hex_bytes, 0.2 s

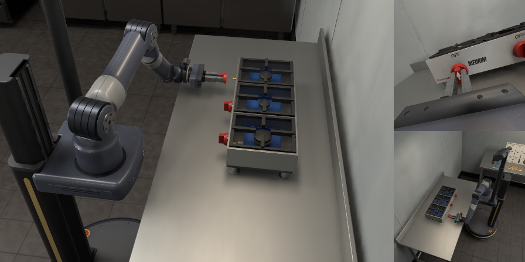R 92 1017 1442, 99 1 -14, -14 0 -99, 12. Base. Camera 1095, 0 67 74, 100 0 0

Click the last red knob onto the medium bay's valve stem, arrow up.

7FB7FB8F1800800800FFF800800800
